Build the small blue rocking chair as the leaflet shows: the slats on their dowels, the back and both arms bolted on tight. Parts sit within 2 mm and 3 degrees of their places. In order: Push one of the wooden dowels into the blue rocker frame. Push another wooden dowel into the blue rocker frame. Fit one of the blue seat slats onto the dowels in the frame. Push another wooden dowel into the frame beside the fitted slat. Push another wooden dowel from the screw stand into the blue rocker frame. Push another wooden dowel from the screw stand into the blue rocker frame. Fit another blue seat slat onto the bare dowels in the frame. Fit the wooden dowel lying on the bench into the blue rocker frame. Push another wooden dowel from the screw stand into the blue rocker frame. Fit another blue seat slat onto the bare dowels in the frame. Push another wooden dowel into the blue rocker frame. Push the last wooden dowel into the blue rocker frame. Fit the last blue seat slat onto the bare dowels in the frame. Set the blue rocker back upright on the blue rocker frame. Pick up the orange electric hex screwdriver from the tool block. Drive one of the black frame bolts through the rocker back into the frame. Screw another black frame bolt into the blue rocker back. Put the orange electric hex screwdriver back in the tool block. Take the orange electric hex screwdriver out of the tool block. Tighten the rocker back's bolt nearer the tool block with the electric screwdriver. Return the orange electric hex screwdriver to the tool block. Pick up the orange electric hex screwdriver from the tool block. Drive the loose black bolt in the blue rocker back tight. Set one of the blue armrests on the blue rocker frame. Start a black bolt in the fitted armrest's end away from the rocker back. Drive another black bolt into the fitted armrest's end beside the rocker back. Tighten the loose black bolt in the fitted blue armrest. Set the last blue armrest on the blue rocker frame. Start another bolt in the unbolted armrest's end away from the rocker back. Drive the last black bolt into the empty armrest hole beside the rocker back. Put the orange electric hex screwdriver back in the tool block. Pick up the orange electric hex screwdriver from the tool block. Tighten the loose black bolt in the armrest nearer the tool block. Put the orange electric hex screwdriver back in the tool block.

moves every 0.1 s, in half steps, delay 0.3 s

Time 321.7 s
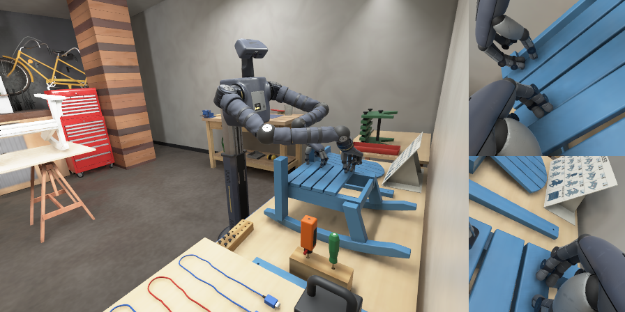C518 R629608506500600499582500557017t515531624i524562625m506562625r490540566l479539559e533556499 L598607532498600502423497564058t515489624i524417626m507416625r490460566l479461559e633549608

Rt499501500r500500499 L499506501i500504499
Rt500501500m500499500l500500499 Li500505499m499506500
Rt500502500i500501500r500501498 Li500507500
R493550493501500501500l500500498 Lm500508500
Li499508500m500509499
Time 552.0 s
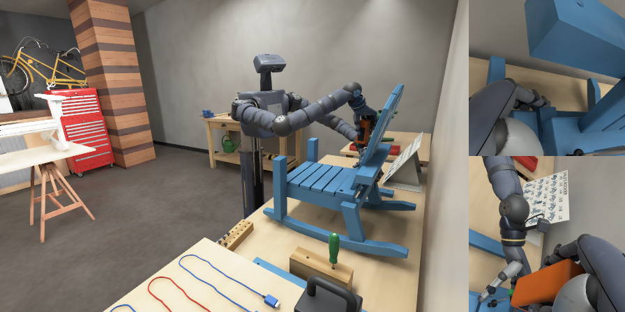C518 R644563510509600495582496557037t515521624i522571625m503574625r487565621l473568609e550548497 L652613507429540442430466562086t516506625i521408628m504403626r488395621l472391599e667576630

Lt500458497m500510500r500505501l500505503
Lt498467497i499500500m500510500r500505501
Lt498472498i499497500m500509500r500504501
Lt495509497i501481495m500503499r499509499l500512506
Lt494515496i501476494m500500499r499507499l499507504
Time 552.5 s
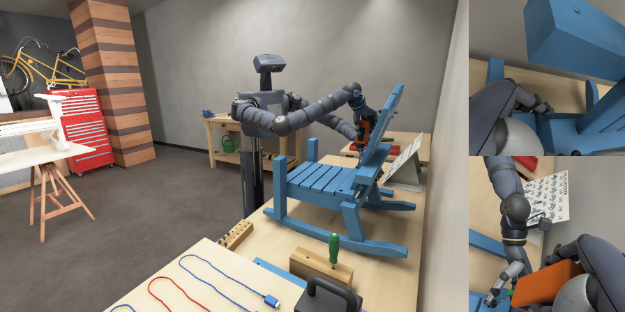C518 R644563510509600495582496557037t515520624i522571625m503574625r487565622l473568609e550548497 L652611507429539442430466563065t519493627i521423629m504404626r488398622l472394601e667575630

Lt493517496i500475492l498508504
Lt493513497i500488497m500497500l498505503
Lt493507498i500500501l498506503
R501508501m501486495r500498499 L493510504t494503499
Lt495500500i500504502r498501500l498509504
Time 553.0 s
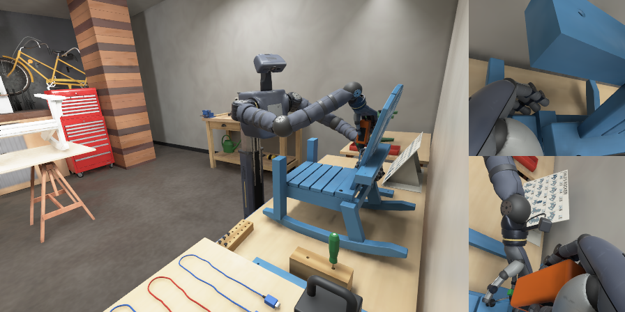C518 R644563509508600495582496557037t515520624i522571625m503574625r487566622l473568609e550548497 L652612506429540442430465562089t517506623i521399623m504404625r488403621l473399604e667575629

Lt495498500i500502501l498510504
L493508501t495496501r499501501l497510504
Rt503534489i498483495m500485495 Lt496494501r499500501
Lt496493501l497509504
Lt496492502r500499500
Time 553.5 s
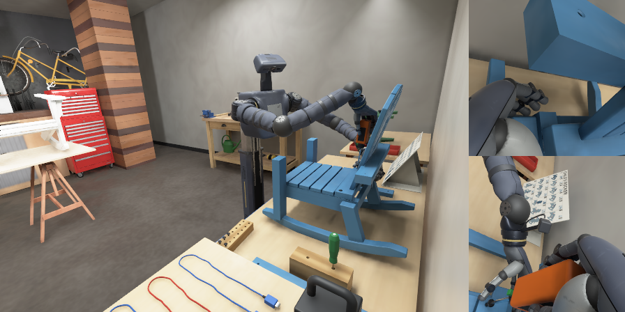C518 R644563509508600495582496557037t515520624i522571625m505574625r486565621l473568609e550548498 L652612507429541442429466562094t515511622i521402625m504403625r487404621l473402605e667575630

Rt503535489i499482495r501498499 L492510500t496492501r501499500l498510504
R500508497t503535488 Lt495491501l497508502
Lt495490501
Rr501497499 Lt495490502
Lt495489502l497504502
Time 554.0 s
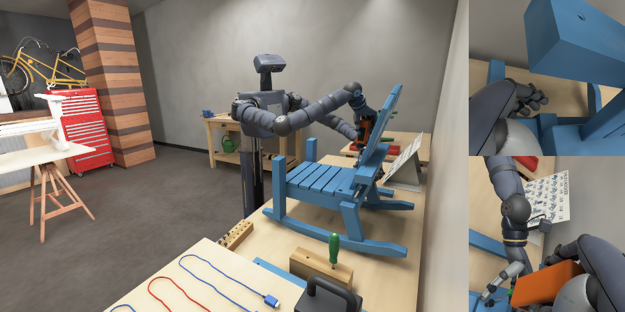C518 R644563510508600495582496557037t515521624i521571625m504574625r486565621l473568609e550548498 L652612507429541442429466562091t515509623i521402625m504403625r487403622l472403606e667575630

Ll498508503
Lt496489501l497506502
Lt496489501l498509503
hold
Lt495489501l498511504
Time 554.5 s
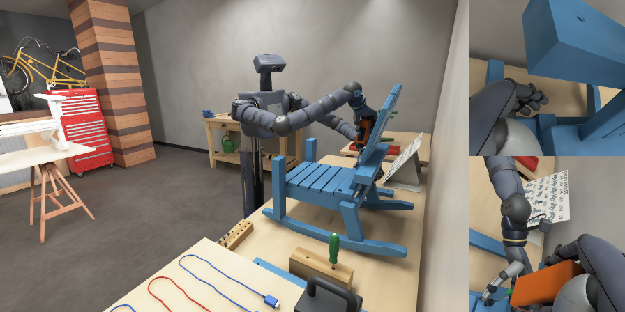C518 R644563510508600495582496557037t515521624i521571625m504574625r486565621l473568609e550548498 L652612507429540442430465562089t515506624i521402625m504403625r487403622l472403606e667575630

Ll497508503
Ll497509503
Lt494489501l497510503
hold
R501510496 Ll499509503
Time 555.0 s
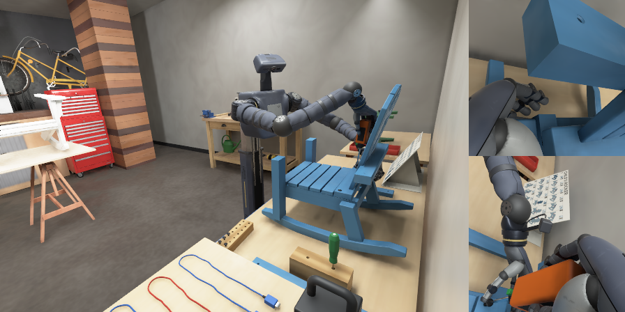C518 R644563510508600495582496557037t515521624i521571625m504574625r486565621l473568609e550548498 L652612507429540442430465562087t516505624i521402625m504403625r487403622l471405607e667575630

Ll497509502
Lt494489501l497509502
hold
Ll498508502
Lt494489501l500507502
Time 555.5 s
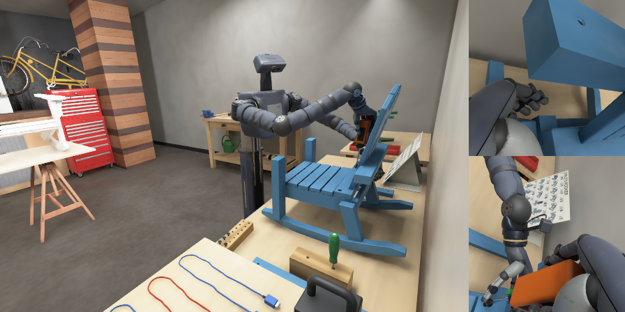C518 R644563510508600495582496557037t515521624i521571625m504574625r486565621l473568609e550548497 L652612507429540442430465562087t516504624i521402625m504403625r487403622l471407607e667575630

Ll498507502
Ll500507502
Lt493490501l499508502
hold
Ll500508502
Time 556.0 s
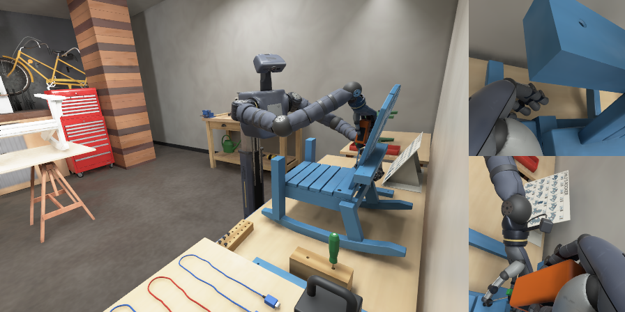C518 R643563510508600495582496557037t515521624i521571625m504574625r486565621l473568609e550548497 L652612507429540442430465562086t516503624i521402625m504403625r487403622l471407607e667575630

hold
Ll501508502
R501510496 Ll501508502
R496510499t505535489 Lt492491500l501508502
R492510503 Ll502509502
R490510504 Lt492491500
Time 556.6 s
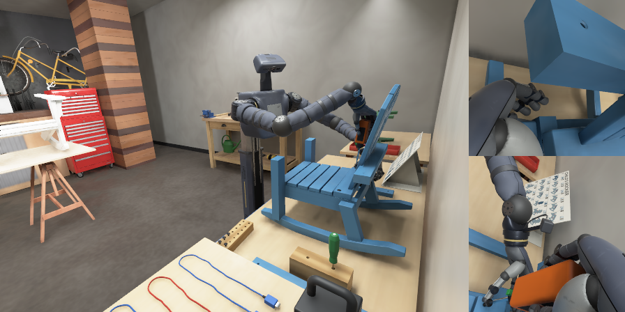C518 R643563510508600495582496558037t514521624i521571625m505574625r486565621l473568609e550548497 L652612507429540442430465562085t516503625i521402625m504403625r487403622l472408607e667575630

R490510507
R490508507 Lt492491501l500507502
R493512504
R497516500
R499518499
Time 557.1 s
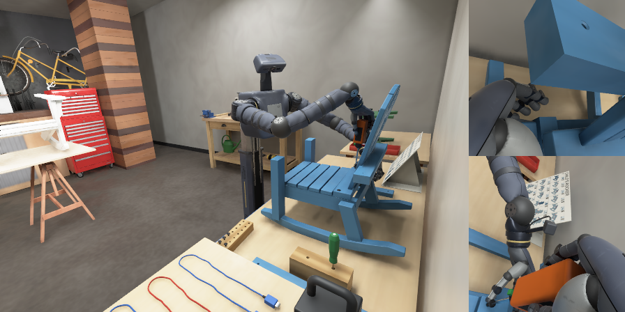C518 R641563512509600495582496557037t516521624i521571625m504574625r487564621l473568609e547549496 L652612507429540442430464562087t516504624i521402625m504403625r487403622l475411608e667575630

Lt492490500l500506501
hold
R503520497t502535489
hold
Ll499505501
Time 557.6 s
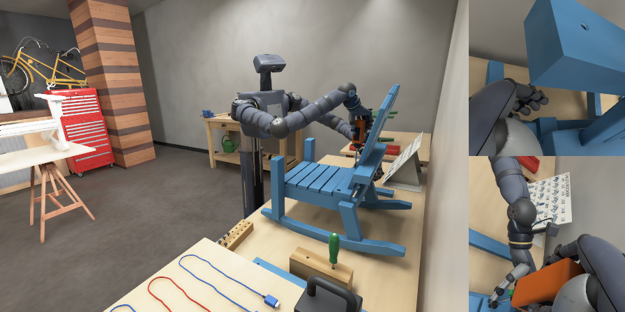C518 R640563513509599495582495557037t516521624i521571625m504574625r487564620l473568609e547550496 L652612507429540442430464562087t515504625i521402625m504403625r487403622l476412608e667575630

R501520496
hold
hold
R501522496 Ll498505501
R501518496 Lt492490501
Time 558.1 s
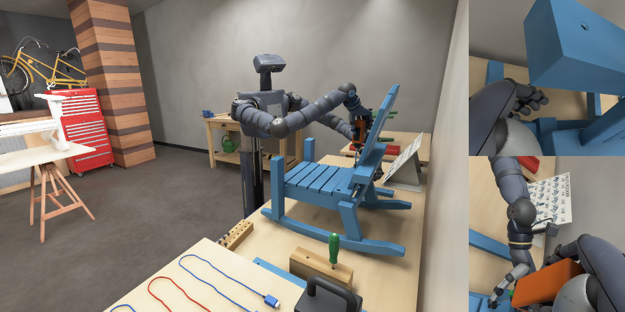C518 R640563513509599495582495557037t515521624i521571625m504574625r486564621l473568609e547550496 L651612507429540442430464562087t515504624i521402625m504403625r487403622l476412608e667575630

R501510496
R503508497
hold
Lt492489500
hold
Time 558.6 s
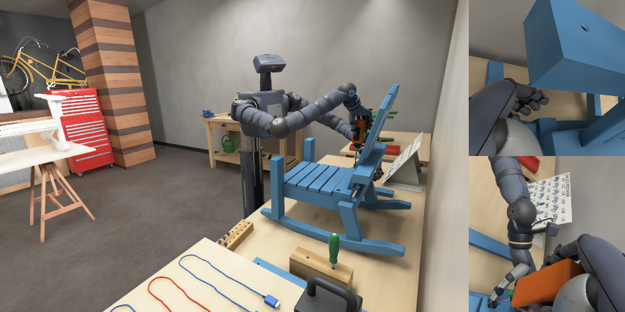C518 R640563512509599495582496557037t515520624i521571625m504574625r486564621l473568609e547550496 L651612507429540442430464562087t515504624i521402625m504403625r487403622l476413608e667575630

hold
hold
Ll499504501
Lt492489501
hold
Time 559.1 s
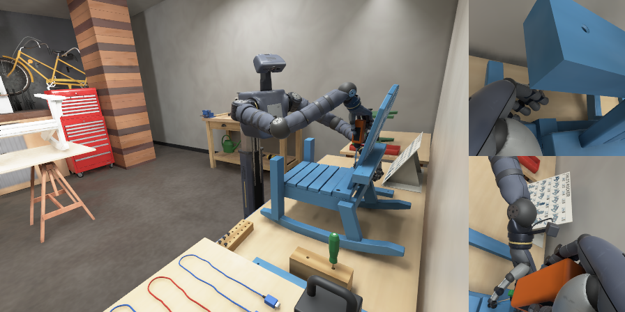C518 R640563513509600495582496557037t515520624i521571625m504574625r486564621l473568609e547550496 L651612507429540442430464562087t515504624i521402625m504403625r487403622l475414608e667575630

hold
Lt492488501
hold
Ll500504501
hold
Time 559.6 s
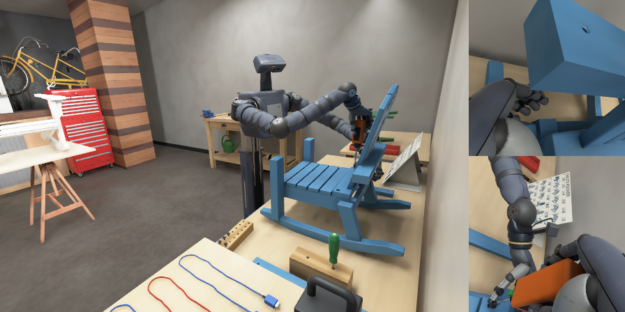C518 R640563513509600495582496557037t515520624i521571625m504574625r486564621l473568609e547550496 L651612507429540442430464562087t515504624i521402625m504403625r487403622l475414609e667575630

L499510499t491494501i500495500m500495500r500494500l501500500
L499508499t492499500i500493499m500491500r500492500l501499499
L499504499t492500499i500493498r500492500l502495498
L499500499t493501498i500497499l501496499
L499496499t493502498l497486496
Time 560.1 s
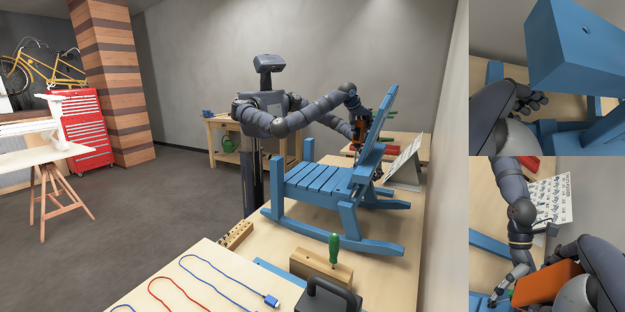C518 R640563513508600495582496557037t515520624i521571625m504574625r486564621l473568609e547550496 L651612507429540442430464562090t514504625i521399626m504400625r487399622l476414609e667575630

Lt495503498l495486495
Lt497504498
Lt500503499l497495498
Lt501502499
L501500499t502500500
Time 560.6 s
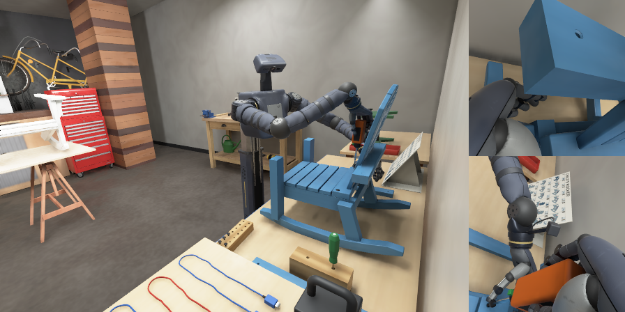C518 R640563512509600495582496557037t515520624i521571625m504574625r486564621l473568609e547550496 L651611507429540442430464562096t510507623i521395624m504394625r487393622l474399604e667575630

Lt502499500
L501500499t503500501
Lt503502501
Lt503502501
Lm500486497r499486494l497494496
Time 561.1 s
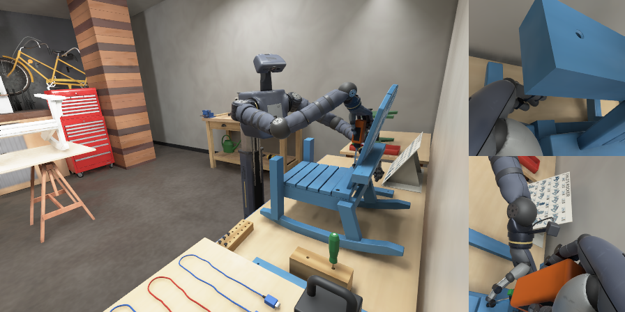C518 R640563512509600495582496557037t515521624i521571625m504574625r486564621l473568609e547550496 L651611507429540442430464562096t512509622i521394624m504394625r487393622l472396602e667575630

Lr498482492l495492495
Lm500488497r497482491l495493495
Lm500493499r497483489l496494495
Lr498485489l497495496
Lt501500500m500498500
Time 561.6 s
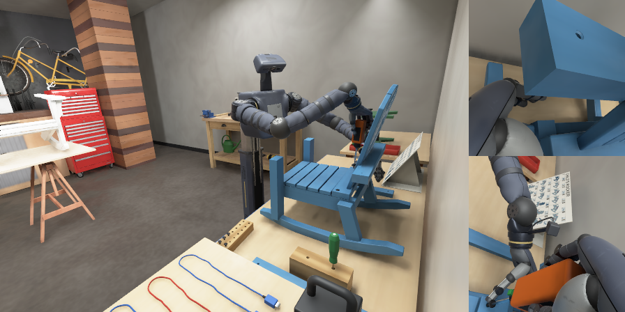C518 R640563512508600495582496557037t515521624i521571625m504574625r486564621l473568609e547550496 L651611507429540442430464562096t514511623i521394624m504382623r486379616l468389598e667575630

Lr500494495l498495495
Lr500497498l499495495
Ll499495495
Ll498495495
Ll498497496
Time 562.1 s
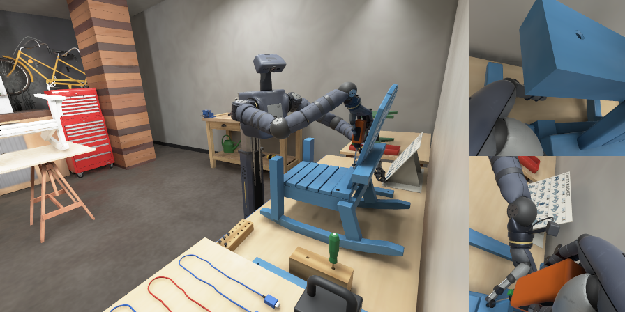C518 R640563512508600495582496557037t515521624i521571625m504574625r486564621l473568609e547550496 L651611507429540442430464562096t514511623i521394624m504377622r484361603l465384594e667575630

Ll499499498
hold
Ll499497497
hold
hold
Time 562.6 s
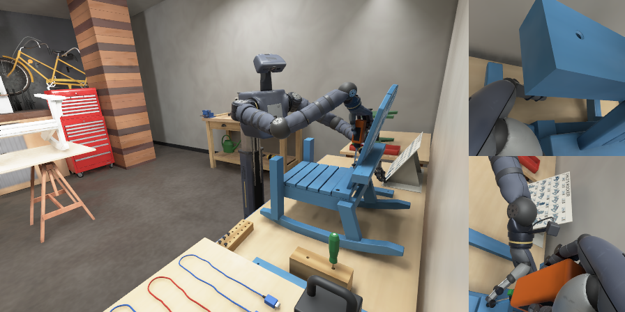C518 R640563512508600495582496557037t515521624i521571625m504574625r486564621l473568609e547550496 L651611507429540442430464562096t514511623i521394624m504377622r483360603l464381590e667575630

Ll500499499
hold
hold
Ll500501500
hold
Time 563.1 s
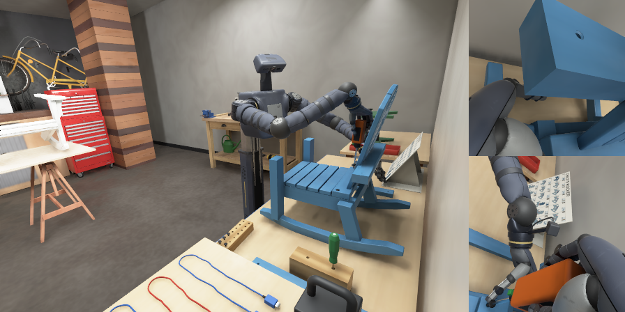C518 R640563512508600495582496557037t515521624i521571625m504574625r486564621l473568609e547550496 L651611507429540442430464562096t514511623i521394624m504377622r483360603l463378587e667575630

L497502503l500501500
R499508501 L484502510500496500500
R496508504 L477504517500494500500
R494508506 L479508516500494500500
R497508506t502535488i500482495 L486512511
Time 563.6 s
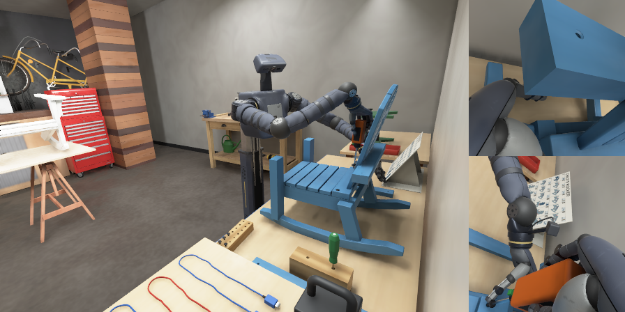C518 R640563512508600495582496557037t515521624i521571625m504574625r486564621l473568609e547550496 L651611507429540442430464562096t515511623i521394624m504377622r483360603l463380588e667576631

L494516503
L500516500
L501510499
hold
hold
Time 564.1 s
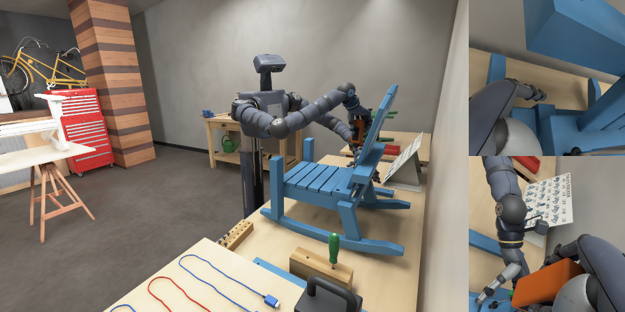C518 R639563514509600495582496557037t515521624i522571625m504574625r487564621l473568609e546550496 L647614510431540440428464559096t515512623i521394624m504377622r483360603l463380588e666578633

L503502497
hold
L501502499
hold
hold
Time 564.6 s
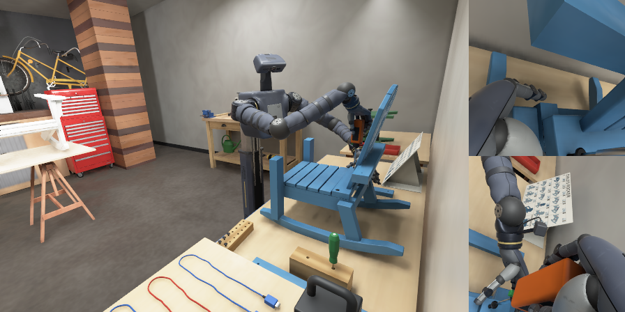C518 R639563514509600495582496557037t515521624i522571625m504574625r487564621l473568609e546550496 L647614510431540440428464559096t516513622i521394624m504377622r483360603l463380588e666578633

hold
hold
hold
hold
hold
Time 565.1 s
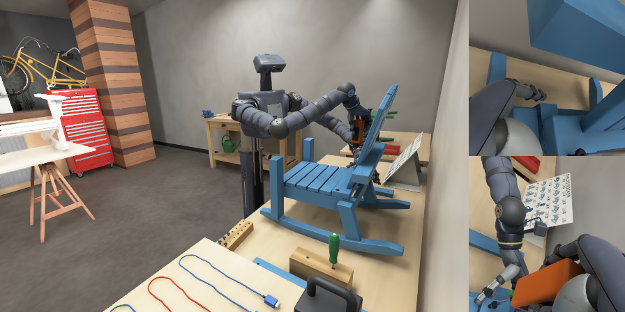C518 R639563514509600495582496557037t515521624i522571625m504574625r487564621l473568609e546550496 L647615510431540440428464559096t516514622i521394624m504377622r483360603l463380588e666578633

hold
hold
Li500501500m500501500
Lm500515504
Lm500518505
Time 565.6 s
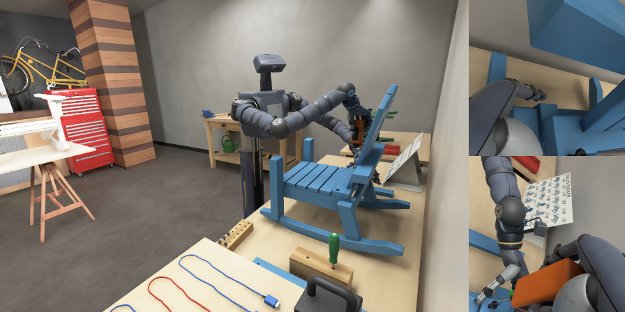C518 R639563514509600495582496557037t515521624i522571625m504574625r487564621l473568609e546550496 L647615510431540440428464559096t516514622i521394624m504377622r483360603l463380588e666578633

Li501496499m500516504
Lm500511501
Lm500507499
Li500499499m500506498
Lm500506498
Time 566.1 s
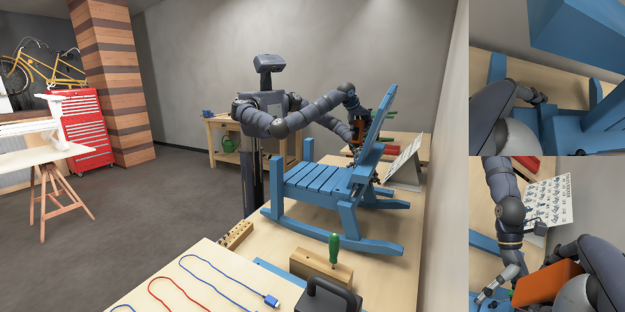C518 R639563514509600495582496557037t515521624i522571625m504574625r487564621l473568609e546550496 L647615510431540440428464559096t516514622i521398625m504395627r483360603l463380588e666578633

Lm500507498
R500508500 Li500496498m500510498
Lm500511499
Lm500511501
Lm500511502
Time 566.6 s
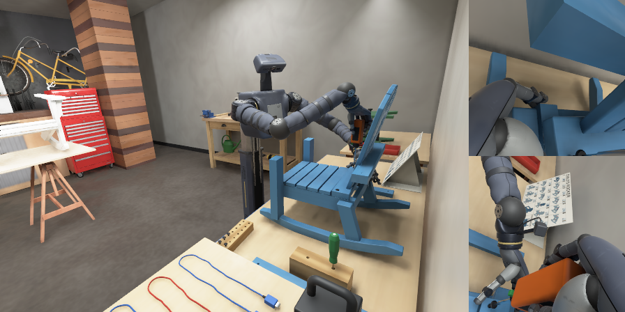C518 R639563513509600495582496557037t515521624i522571625m504574625r487564621l473568609e546550496 L647615510431540440428464559096t516515622i521399626m504401624r483360603l463380588e666578633

Lm499510504
Lm499510504
Lm499509503
Lm500508501
Lm500506498
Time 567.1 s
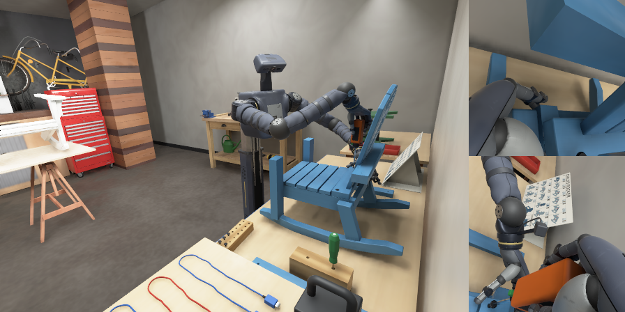C518 R639563514509600495582496557037t515521624i522571625m504574625r487564621l473568609e546550496 L647615510431540440427465559096t516516622i521398626m504403626r483360603l463380588e666578633

Lm501501497
Lm501497496
Lm501497496
Lm500499497
Lm499502499
